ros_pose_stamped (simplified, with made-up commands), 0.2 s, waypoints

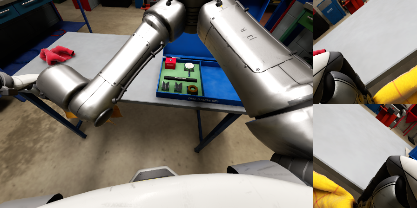R 435 143 885, 0 0 -100, 97 -25 0, 0, tips 17 40 136, 18 55 136, 7 49 68, -11 47 60. L 495 380 883, 0 0 -100, -97 25 0, 0, tips 17 -44 136, 18 -58 136, 7 -48 68, -11 -47 60. Base. Head -8 54. Camera 127 -7 1272, 58 -8 -81, -14 -99 0
right_pose: {position: {x: 0.4352, y: 0.1429, z: 0.8852}, orientation: {x: 0.792, y: 0.611, z: 0.000, w: 0.001}}
right_gripper: {position: 0.0000}
right_thumb: {thumb_x: 0.0167, thumb_y: 0.0405, thumb_z: 0.1359}
right_index: {index_x: 0.0184, index_y: 0.0553, index_z: 0.1357}
right_middle: {middle_x: 0.0070, middle_y: 0.0488, middle_z: 0.0676}
right_ring: {ring_x: -0.0107, ring_y: 0.0468, ring_z: 0.0603}
left_pose: {position: {x: 0.4948, y: 0.3795, z: 0.8832}, orientation: {x: 0.611, y: -0.792, z: -0.002, w: 0.001}}
left_gripper: {position: 0.0000}
left_thumb: {thumb_x: 0.0173, thumb_y: -0.0437, thumb_z: 0.1358}
left_index: {index_x: 0.0176, index_y: -0.0580, index_z: 0.1363}
left_middle: {middle_x: 0.0070, middle_y: -0.0484, middle_z: 0.0679}
left_ring: {ring_x: -0.0108, ring_y: -0.0470, ring_z: 0.0599}
base: {forward: 0.0000, left: 0.0000, turn_left: 0.000}
head: {pan: -0.136, tilt: 0.941}

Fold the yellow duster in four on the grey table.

right_pose: {position: {x: 0.4339, y: 0.1431, z: 0.8773}, orientation: {x: 0.792, y: 0.611, z: 0.000, w: 0.001}}
right_thumb: {thumb_x: 0.0226, thumb_y: 0.0826, thumb_z: 0.1140}
right_index: {index_x: 0.0260, index_y: 0.0172, index_z: 0.1125}
right_middle: {middle_x: 0.0070, middle_y: 0.0480, middle_z: 0.0677}
right_ring: {ring_x: -0.0106, ring_y: 0.0469, ring_z: 0.0603}
left_pose: {position: {x: 0.4941, y: 0.3797, z: 0.8757}, orientation: {x: 0.611, y: -0.792, z: -0.001, w: 0.001}}
left_thumb: {thumb_x: 0.0222, thumb_y: -0.0845, thumb_z: 0.1149}
left_index: {index_x: 0.0258, index_y: -0.0181, index_z: 0.1136}
left_middle: {middle_x: 0.0070, middle_y: -0.0484, middle_z: 0.0678}
left_ring: {ring_x: -0.0108, ring_y: -0.0471, ring_z: 0.0600}
base: {forward: 0.0001, left: 0.0002, turn_left: 0.000}
head: {pan: -0.138, tilt: 0.939}
